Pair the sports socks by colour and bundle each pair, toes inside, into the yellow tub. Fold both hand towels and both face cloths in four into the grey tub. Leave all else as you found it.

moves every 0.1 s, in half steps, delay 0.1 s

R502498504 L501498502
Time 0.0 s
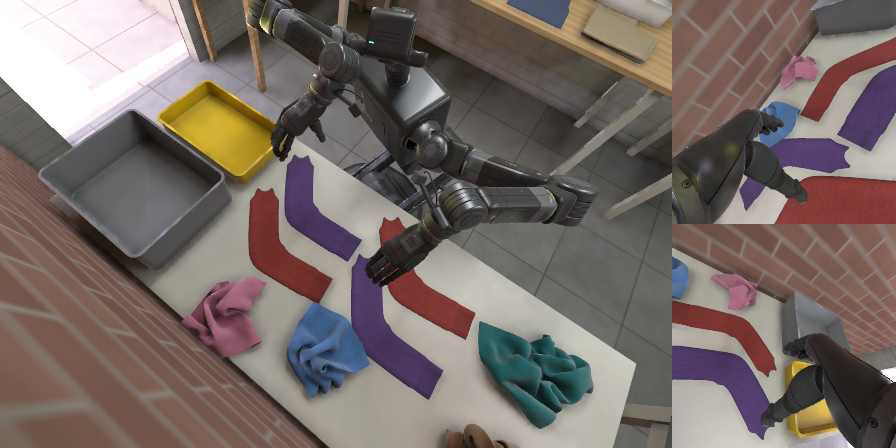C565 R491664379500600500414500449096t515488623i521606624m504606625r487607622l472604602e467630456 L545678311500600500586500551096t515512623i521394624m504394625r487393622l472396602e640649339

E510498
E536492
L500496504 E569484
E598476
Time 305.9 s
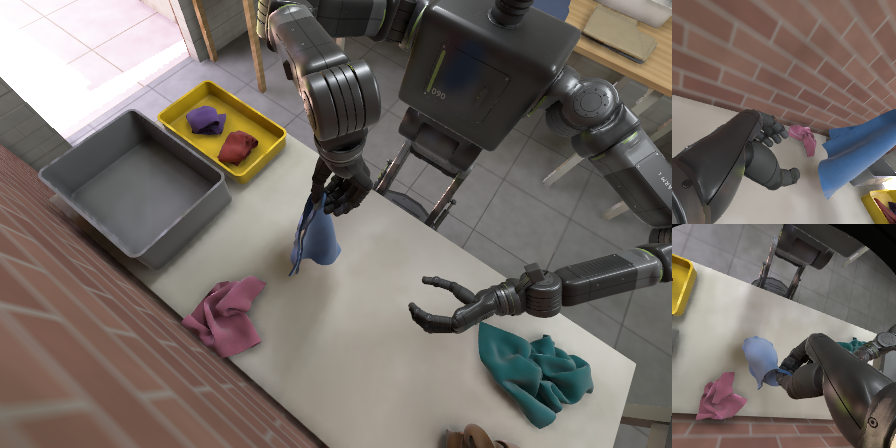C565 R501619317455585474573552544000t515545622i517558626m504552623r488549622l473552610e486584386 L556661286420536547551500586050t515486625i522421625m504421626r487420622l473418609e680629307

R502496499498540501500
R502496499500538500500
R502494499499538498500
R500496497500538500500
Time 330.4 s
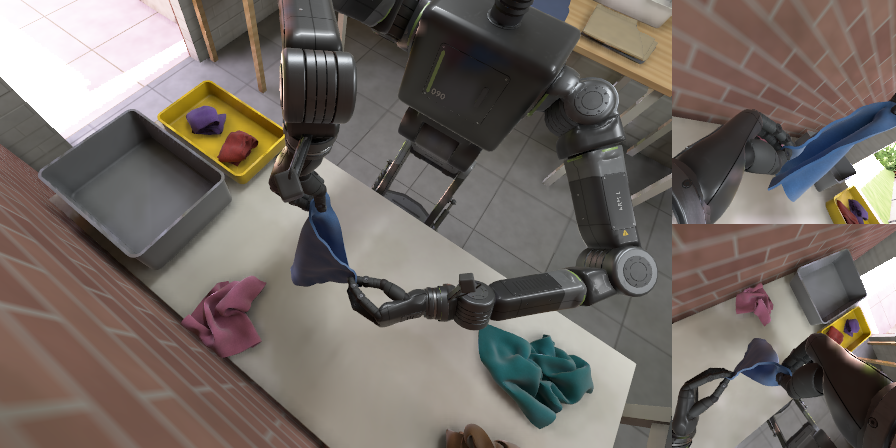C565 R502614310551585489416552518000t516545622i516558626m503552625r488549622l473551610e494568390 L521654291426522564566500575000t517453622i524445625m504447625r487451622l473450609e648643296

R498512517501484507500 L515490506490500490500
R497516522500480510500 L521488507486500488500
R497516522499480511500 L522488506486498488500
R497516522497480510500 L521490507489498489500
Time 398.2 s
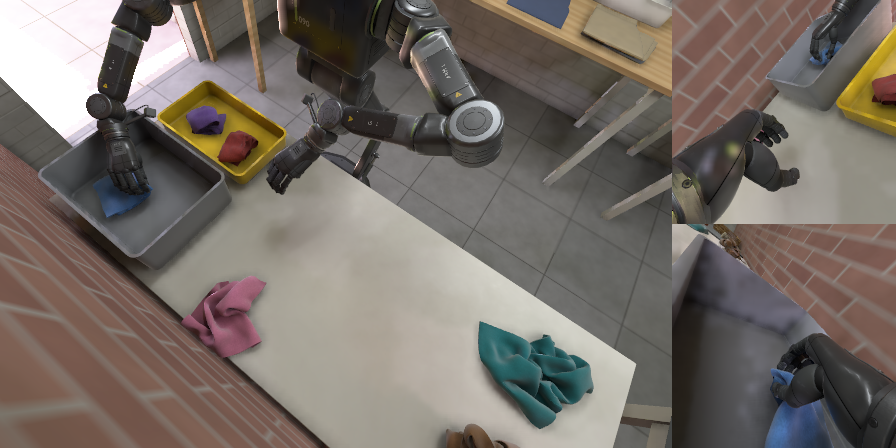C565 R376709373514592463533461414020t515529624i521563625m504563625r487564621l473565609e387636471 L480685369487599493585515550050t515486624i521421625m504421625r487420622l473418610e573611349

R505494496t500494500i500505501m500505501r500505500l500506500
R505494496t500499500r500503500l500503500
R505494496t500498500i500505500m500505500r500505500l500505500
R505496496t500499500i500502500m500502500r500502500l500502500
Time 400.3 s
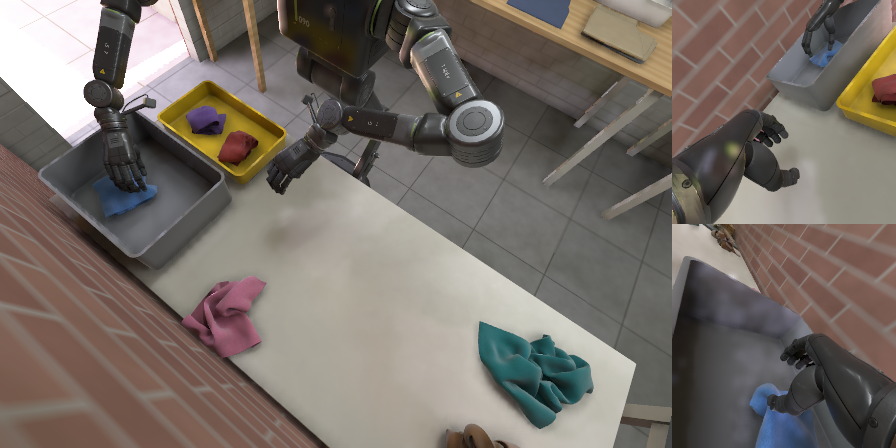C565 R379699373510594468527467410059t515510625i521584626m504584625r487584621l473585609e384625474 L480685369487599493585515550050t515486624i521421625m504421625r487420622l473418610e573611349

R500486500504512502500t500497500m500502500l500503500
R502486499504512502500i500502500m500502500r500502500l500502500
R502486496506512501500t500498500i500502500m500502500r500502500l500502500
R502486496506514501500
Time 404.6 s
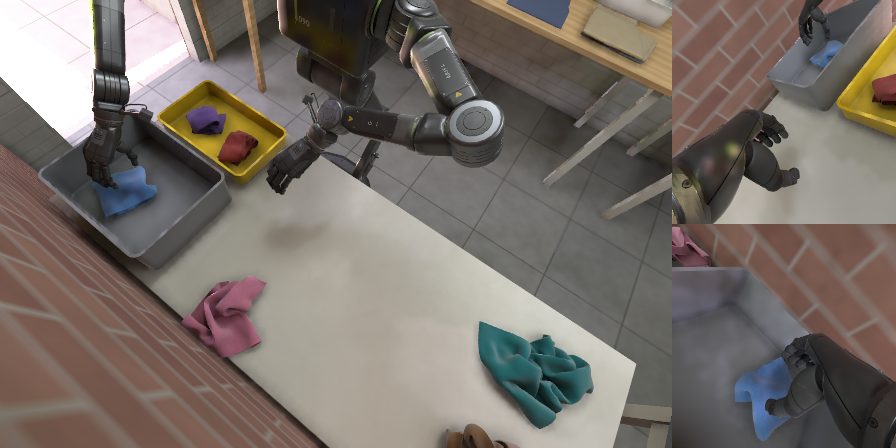C565 R370692373497600493464493407068t515505624i521588625m504587625r487587622l473588609e388600462 L480685368487599493585515550050t515486624i521421625m504421625r487420622l473418610e573611349

R496506534503480498500t500504500m500496500r500496500l499497500e478536553
R495508532503482500500t500504500i500496500e480544549 Le500502500
R496510531503484500500t500507500i500497500m500498500r500496500l500496500e484544548
R495506529503486500500t500501500i500498500m500498500r500498500l500498500
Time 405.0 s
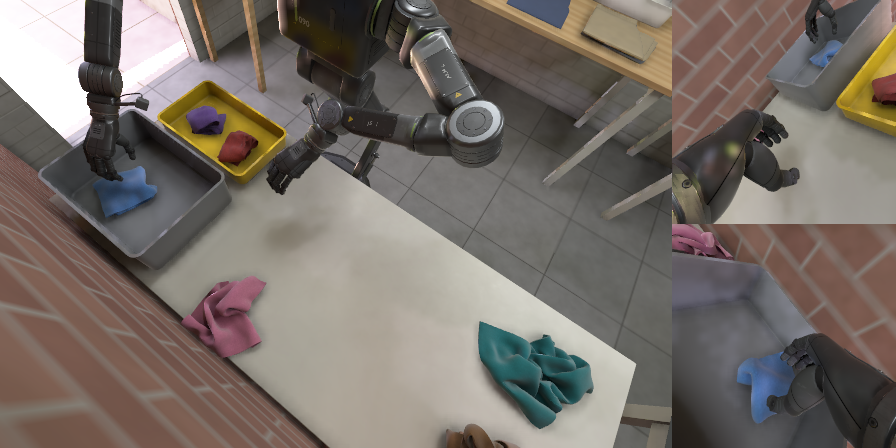C565 R368694380499600495478495403058t515510624i521583626m504582625r488583622l472584609e384607472 L480685369487599493585515550050t515486624i521421625m504421625r487420622l473418610e573612349

R496510531502490499500t500504500i500495500m500495500r500496500l500496500
R498512530502494499500t500506500i500496500m500498500
R497514528500496500500t501518497i500491499m500496499
R496526531500498500500t500501500i500499500m500499500
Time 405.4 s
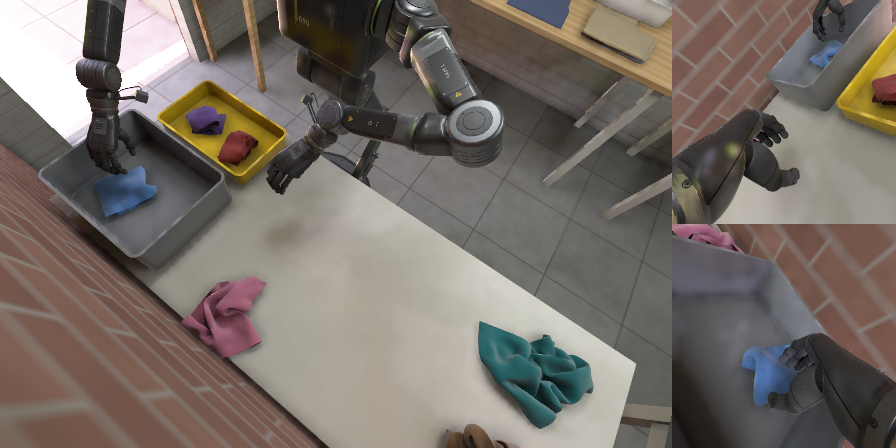C565 R367696386500600497485497401048t515516624i521578626m504578625r488579622l472580609e382612479 L480685369487599493585515550050t515486624i521421625m504421625r487420622l473418610e573611349

R498540532m500499500
R500552528
R499552518
R500544513
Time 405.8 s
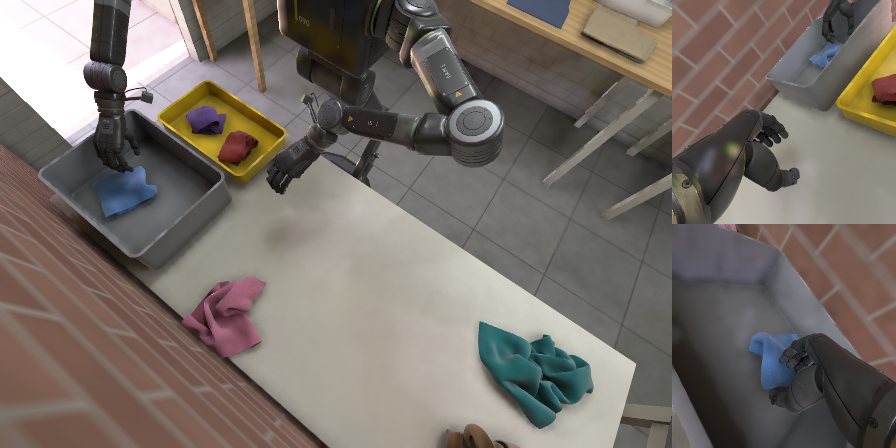C565 R366704392500600497486497401044t515518624i521577626m504577625r488578622l472579609e381616483 L480685369487599493585515550050t515486624i521421625m504421625r487420622l473418610e573611349

R501532504
R503524500
R503520500e503508490
R501514502
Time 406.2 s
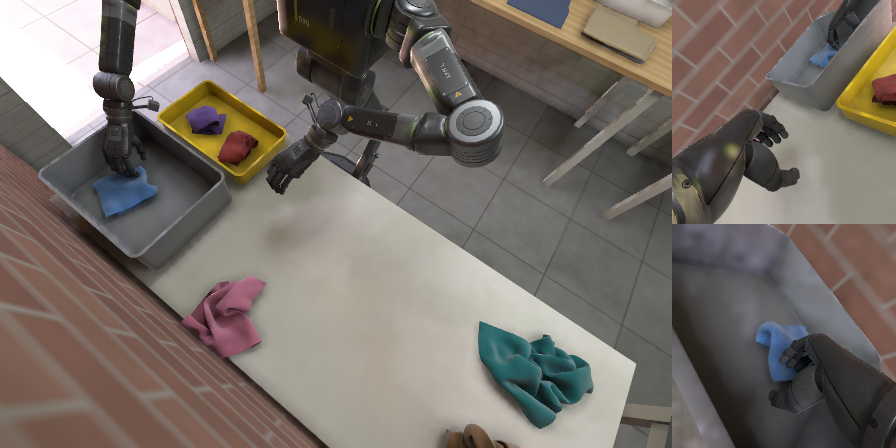C565 R366712393500600497486497401045t515517624i521577626m504577625r488578622l472579609e382622482 L480685369487599493585515550050t515486624i521421625m504421625r487420622l473418610e572611349

R501510502t500501500i500499500r500498500l500498500
R503508495496498501500t500505500i500497500m500499500r500494500l500494500
R506506488488496502500t500502500i500498500m500498500r500498500l500498500
R507506487486496501500t500504500i500498500m500499500r500495500l500496500
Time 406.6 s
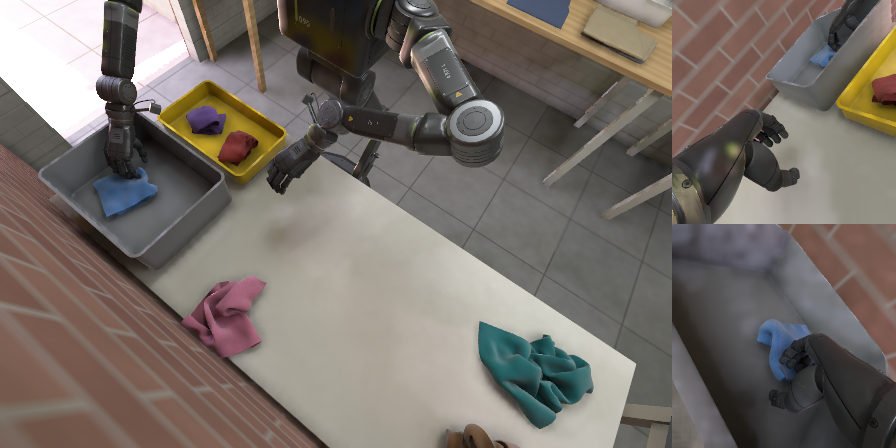C565 R366714392499600495487495401043t515518624i521575625m504576625r488576622l472577609e382623481 L480685369487599493585515550050t515486624i521421625m504421625r487420622l473418610e573611349

R506506485484496502500t500508499i500496500m500498500r500496500l500496500
R506504485484494502500t500501500i500499500m500501501r500499500l500499500
R506504485487496503500t500505499i500497499m500499500r500497500l500497500
R505504491491498502500t500498500i500499500m500499500r500501500l500501500
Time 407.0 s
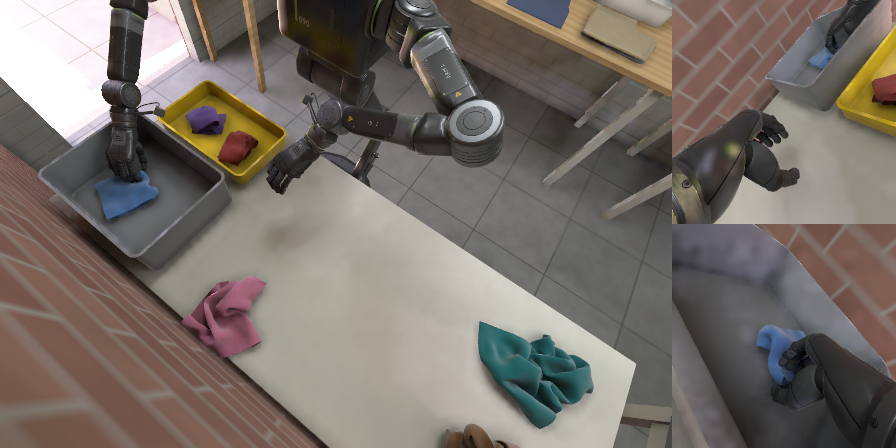C565 R367715388499599484490484402033t515524624i521571625m504573625r488571622l472573609e383630484 L480685369487599493585515550050t515486624i521421625m504421625r487420622l473418610e573611349

R504500492494498502500t500503499m500500501r500497500l500497500
R502500496t501513497i500494499m500498500
R502498496497500500500t500503501i500497501m500497501r500497500l500497500
R502498496i500497501m500496501r500498500l500498500
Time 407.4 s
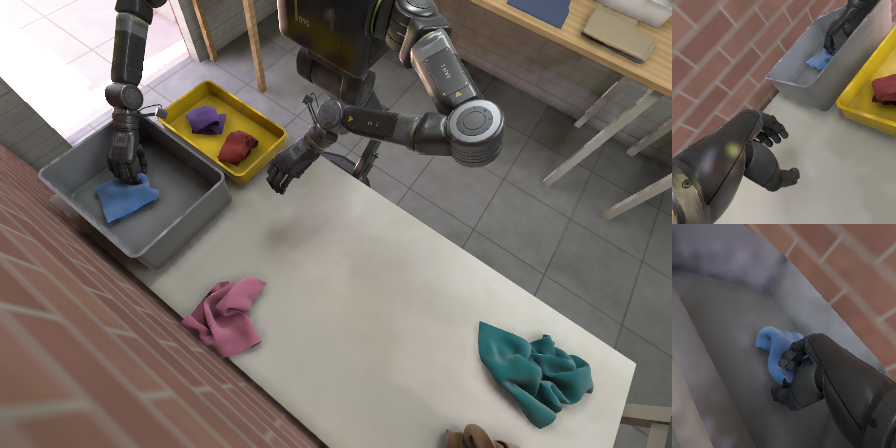C565 R367715386497598479492479403027t515528623i521569625m504571625r488569622l472571609e383633485 L480685369487599493585515550050t515486624i521421625m504421625r487420622l473418610e573611349

R500500497497500500500t499498502i500497501m500497501r500496500l500496500
R500498497t500499500i500499500
R500500497497500500500t501515496i500492498m500497499r500495500l500494500
R501498494t503527490i500486495m500493497r500495500
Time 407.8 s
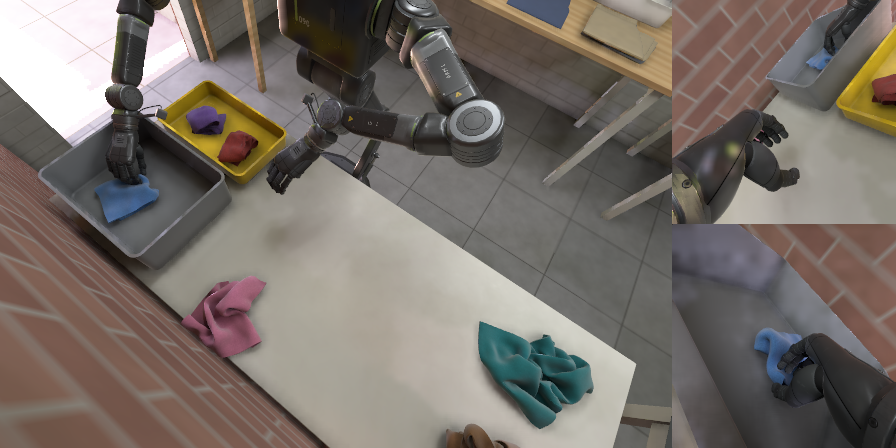C565 R367715385498597477492477403022t515528625i521565626m504566625r488565622l472567609e383635485 L480685369487599493585515550050t515486624i521421625m504421625r487420622l473418610e573611349

R502498496497500500500t504533486i499482494m500492497
R502498496m500492497l500498500
R500498497497500500500r500498500
R502498496t504524488i500484494m500492498r500498500l500498500
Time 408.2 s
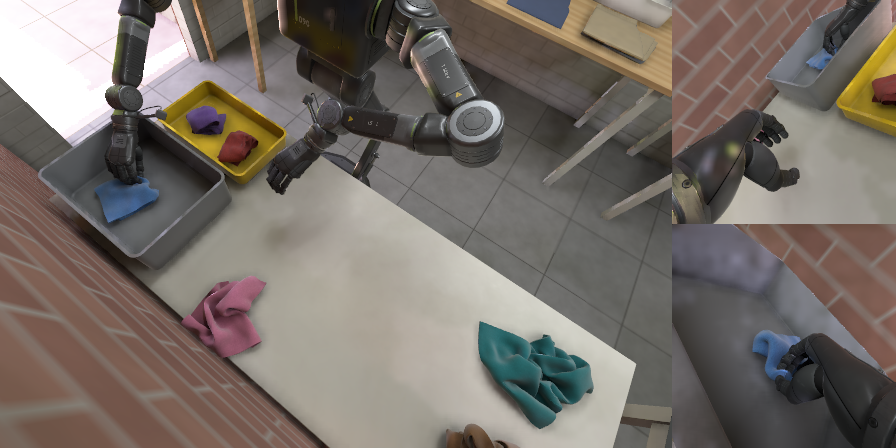C565 R367715384498597475491475404006t515541622i520560624m504563624r488560622l472562609e384636485 L480685369487599493585515550050t515486624i521421625m504421625r487420622l473418610e573611349

R500498497498500501500t504525488i500483494r500498500l500498500
R502496496497500502500m500491498r500498500l500498500
R502496496t504526487i500482493r500498500l500498500
R500498497m501490497r500498500l500498500
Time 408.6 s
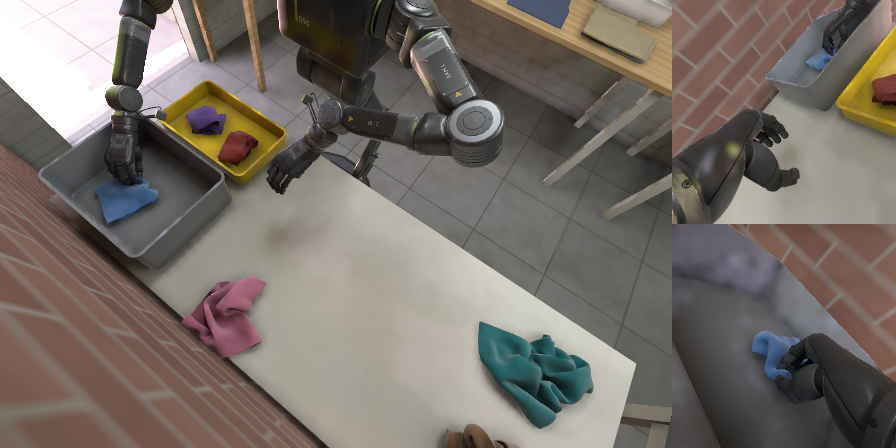C565 R367714383497596473492473404006t515541622i520560625m504562625r488558622l472560609e384637485 L480685369487599493585515550050t515486624i521421625m504421625r487420622l473418610e573611349

Rt504527487i499481493r500498500l500498500
hold
Rt503527486m500490496l500499500
Rt503528486i499481492r500498500l500499500
Rm500489496l500499500
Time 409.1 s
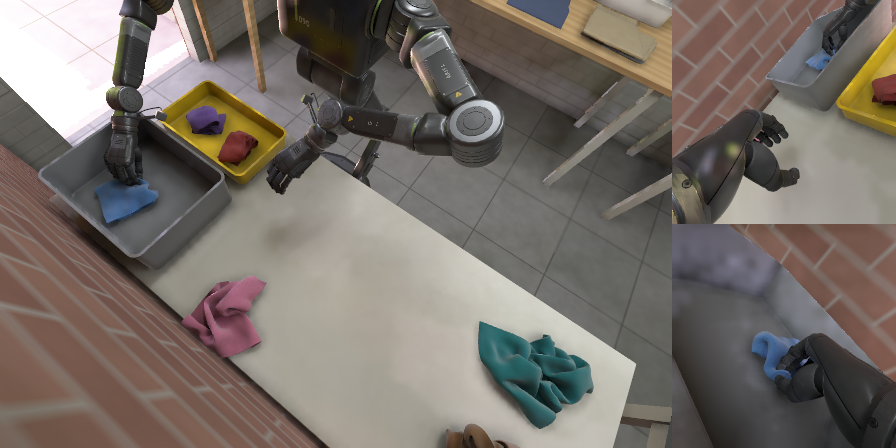C565 R367714383497596473492473404005t516541623i522560625m504562625r487555622l472557609e384638485 L480685369487599493585515550050t515486624i521421625m504421625r487420622l473418610e573611349

hold
Ri498480492l500499500
R503496500t503529485
R501482494
R497466490502500499500r500499500
R499456486502502499500
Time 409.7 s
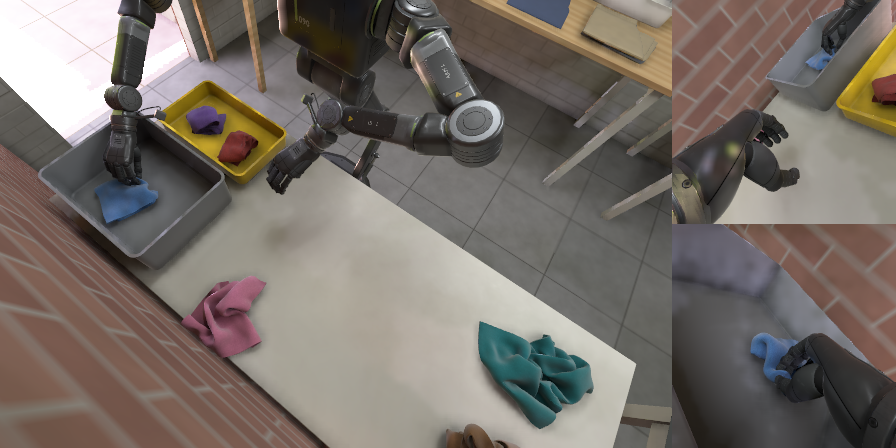C565 R366712382497596473492473404005t516540623i521559625m504561626r487554622l472556609e384636485 L480685369487599493585515550050t515486624i521421625m504421625r487420622l473418610e573611349

R500454487503502500500i499480492m501489495l500499500e490444477
R499452486503504500500e492440481
R496452488e495444481
R497452490502504499500t504530485r500499500e496450482
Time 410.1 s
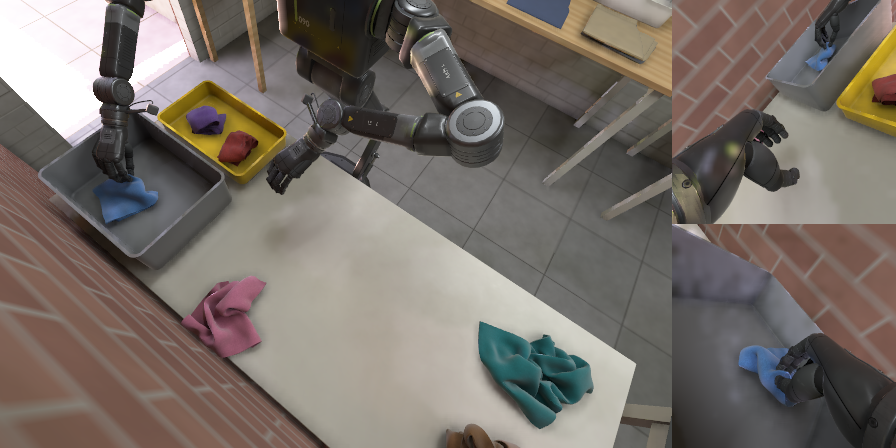C565 R366703379497597475489474404005t516540623i521559626m505561625r487554622l472555609e382626481 L480685369487599493585515550050t515486624i521421625m504421625r487420622l473418610e573611349

R494450489502506499500e499448486
R495452491503508500500e501446482
R495450491501508502500m500488495
R495452491498510501500
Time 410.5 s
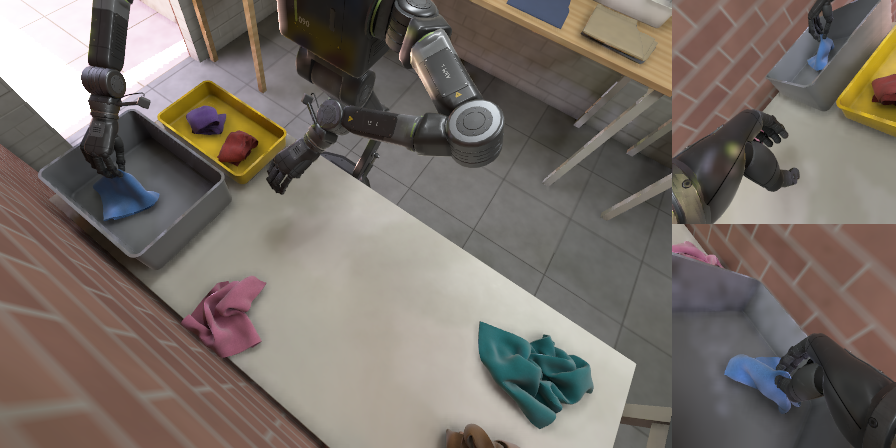C565 R365694377496597476485476404005t515540623i521559626m505561626r487553622l472555609e382615478 L480685369487599493585515550050t515486624i521421625m504421625r487420622l473418610e573612349

R501460494499512498500i499479491
R498454494500514500500e496490514
R494450492501520502500e484544551 Le498502501
R485442497498528504500e484548554 Le500498500
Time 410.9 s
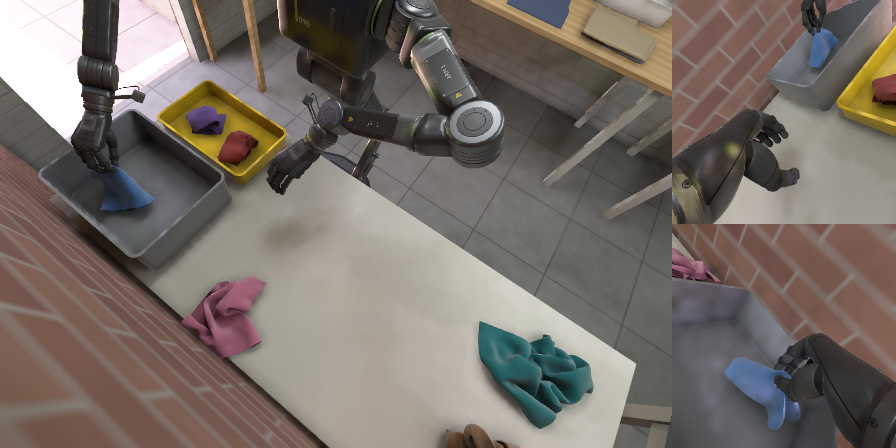C565 R365686374496597477479476405005t516540623i524558626m504561626r487553622l472555609e384603473 L480685368487599493585515550050t515486624i521421625m504421625r487420622l473418610e573611349

R484432492495528504500i495481492
R495444491496526501500
R497446490497530502500
R497444490497530502500i500480491
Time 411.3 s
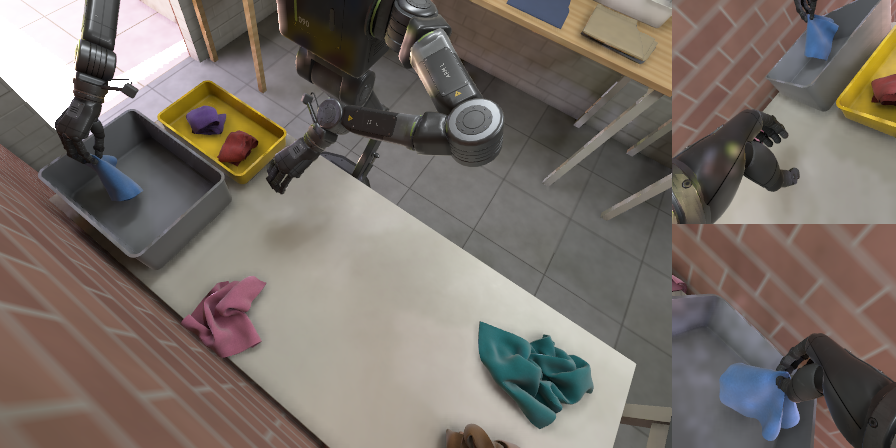C565 R362673373489596475459473413004t513541623i519559626m504561626r487553622l472555609e382608480 L480685369487599493585515550050t515486624i521421625m504421625r487420622l473418610e572611349

R495442491497532502500
R498452494497526502500
hold
R501494502
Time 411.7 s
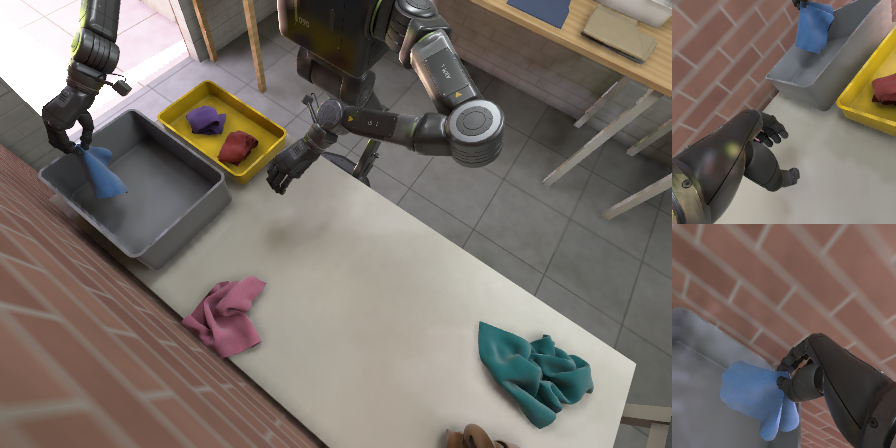C565 R361664371482596476443470423004t512541623i519558625m504561626r487553622l472555609e382607479 L480685369487599493585515550050t515486624i521421625m504421625r487420622l473418610e572611349

hold
R501498502500500500500
hold
hold
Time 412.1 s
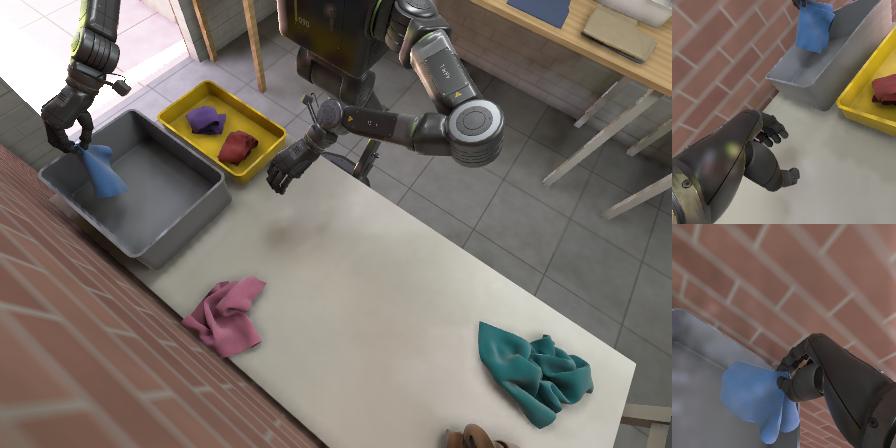C565 R361664371482596476443470423004t512541623i519558625m504561626r487553622l472555609e382607479 L480685369487599493585515550050t515486624i521421625m504421625r487420622l473418610e572611349

hold
hold
hold
hold
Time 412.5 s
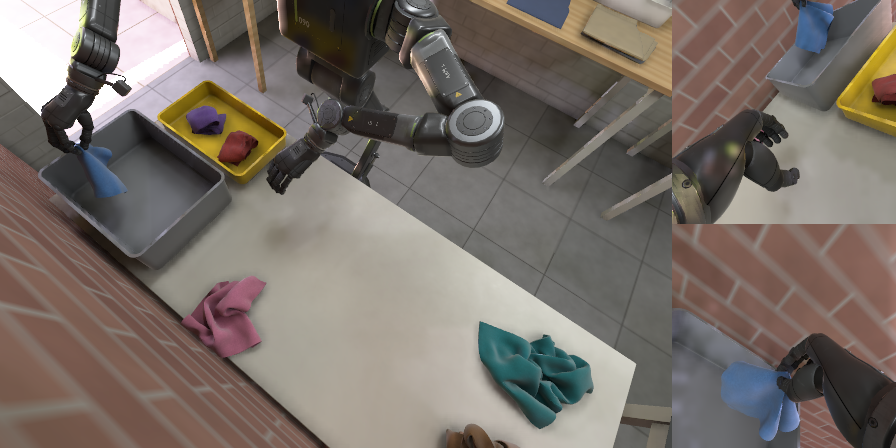C565 R361664371482596476443470423004t512541623i519558625m504561626r487553622l472555609e382607479 L480685369487599493585515550050t515486624i521421625m504421625r487420622l473418610e572611349

hold
hold
hold
hold
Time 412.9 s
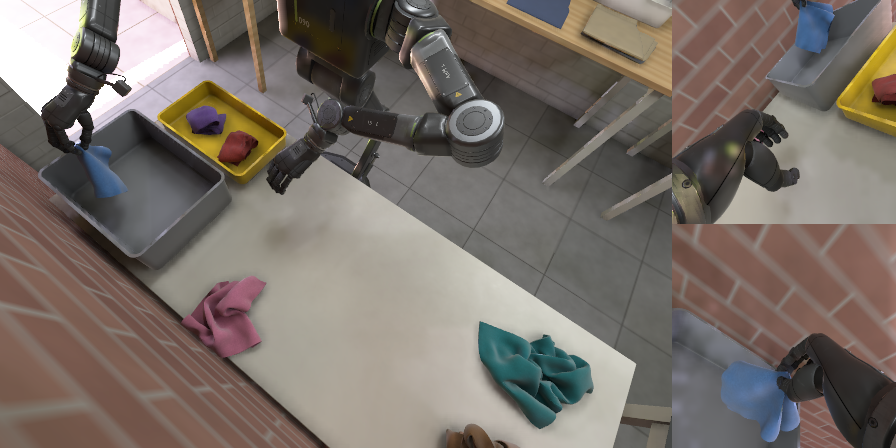C565 R361664371482596476443470423004t512541623i519558625m504561626r487553622l472555609e382607479 L480685369487599493585515550050t515486624i521421625m504421625r487420622l473418610e572611349

hold
hold
hold
hold
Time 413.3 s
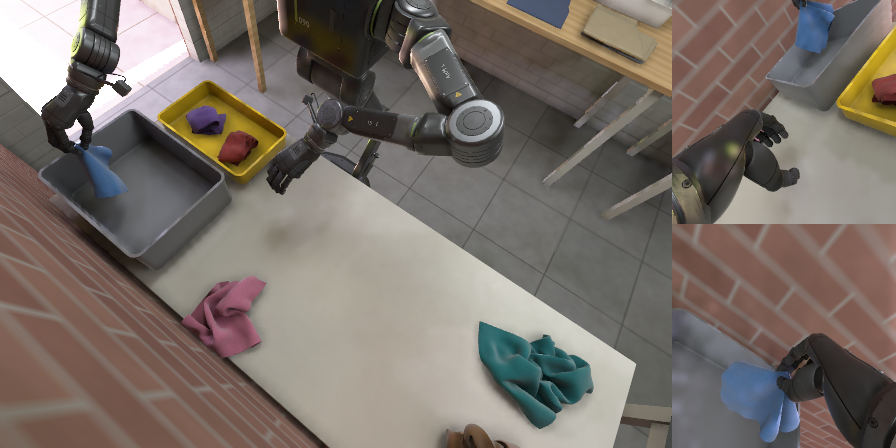C565 R361664371482596476443470423004t512541623i519558625m504561626r487553622l472555609e382607479 L480685369487599493585515550050t515486624i521421625m504421625r487420622l473418610e572611349

hold
hold
hold
hold
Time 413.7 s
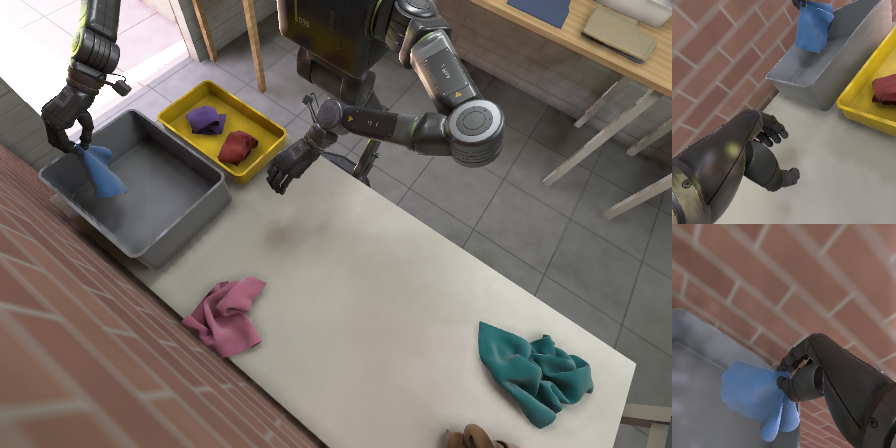C565 R361664371482596476443470423004t512541623i519558625m504561626r487553622l472555609e382607479 L480685369487599493585515550050t515486624i521421625m504421625r487420622l473418610e572611349

R485500484498490501500
R471504467498478501500
R465508462498472501500e508498465
R469506464496472501500e509494463 Le497498500
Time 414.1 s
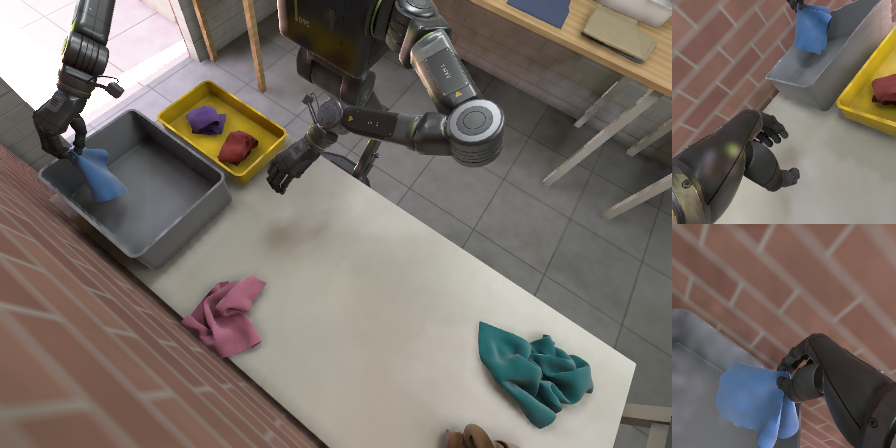C565 R357665366485595474452470418004t512541623i519558625m504561626r487553622l472555609e383607476 L480685369487599493585515550050t515486624i521421625m504421625r487420622l473418610e572611349

R470506468494476502500
R473506473497478502500
R477504477497480502500
R481508479497482502500
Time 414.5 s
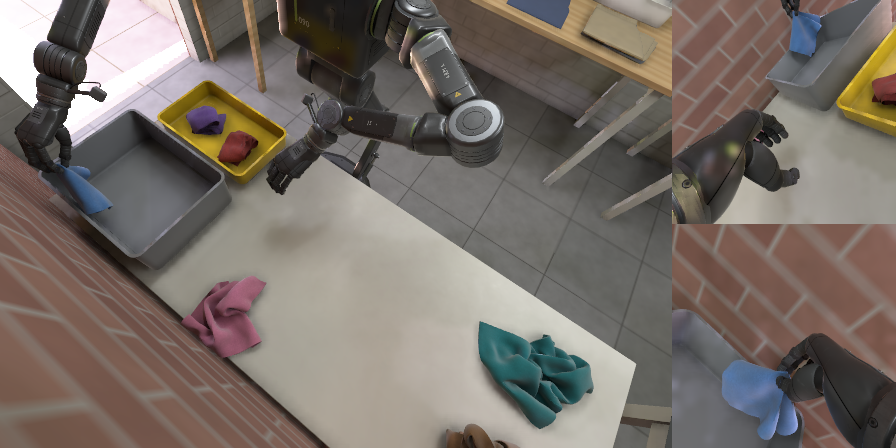C565 R351666359489595470467468411004t513541623i519559626m504561626r487553622l472555609e385608469 L480685369487599493585515550050t515486624i521421625m504421625r487420622l473418610e572611349

R483514485497484502500
R488512489497486502500
R491512495498488501500
R496514498498490501500
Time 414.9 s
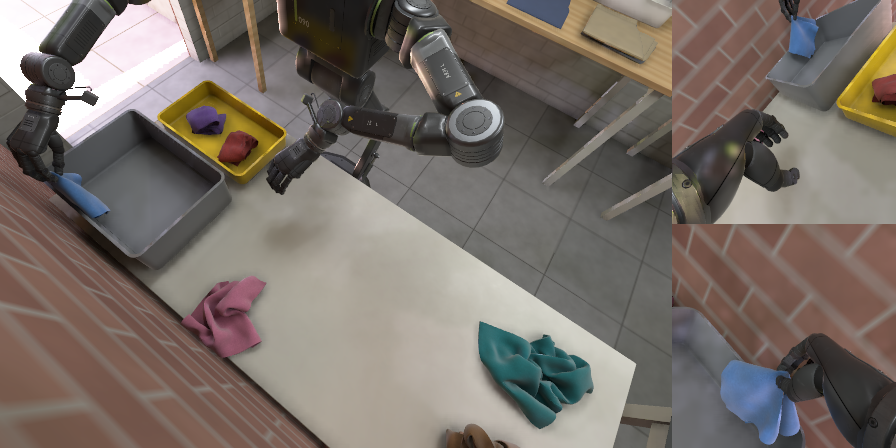C565 R348669356491594467477466409004t514541623i519559626m504561626r487553622l472555609e386618465 L480685368487599493585515550050t515486624i521421625m504421625r487420622l473418610e572611349

R501514502
R503516508498496501500
R506516511500496500500
R508520514500496500500
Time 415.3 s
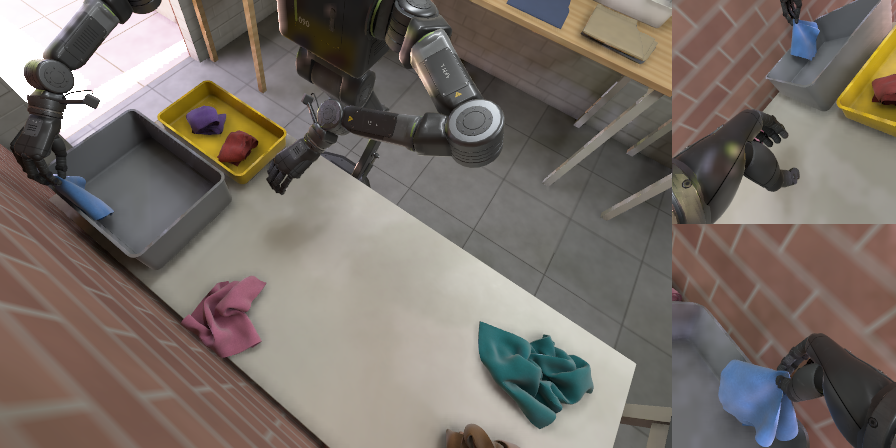C565 R348673356493594466481465408004t514541623i519559626m504561626r487553622l472555609e387623464 L480685368487599493585515550050t515486624i521421625m504421625r487420622l473418610e572611349

R511520514
R511522517
R513522520
R513524520502498499500
